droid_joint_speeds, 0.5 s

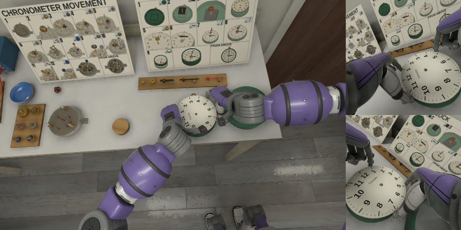R joints 115 26 -103 102 49 -60 86, 549 24 42, -3 15 -99, 99 13 0, 52, tips 14 1 125, 15 93 125, 6 44 73, -10 40 65. L joints 80 51 -61 117 38 -76 71, 532 158 43, 3 -16 -99, -99 -13 -1, 52, tips 14 -1 124, 15 -92 126, 6 -44 73, -10 -40 65. Torso joints 416. Base. Camera 300 179 777, 33 0 -94, -24 -97 -8

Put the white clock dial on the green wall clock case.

[-0.05, -0.01, -0.01, -0.02, -0.05, 0.02, 0.01, 0.47, 0.000, 0.000, 0.000, 0.000, 0.000, 0.000, 0.000, 0.000, 0.000, 0.000, 0.000, 0.000, -0.05, 0.00, -0.02, -0.03, -0.05, 0.05, 0.00, 0.47, 0.000, 0.000, 0.000, 0.000, 0.000, 0.000, 0.000, 0.000, 0.000, 0.000, 0.000, 0.000, 0.000, 0.000, 0.000, 0.000]
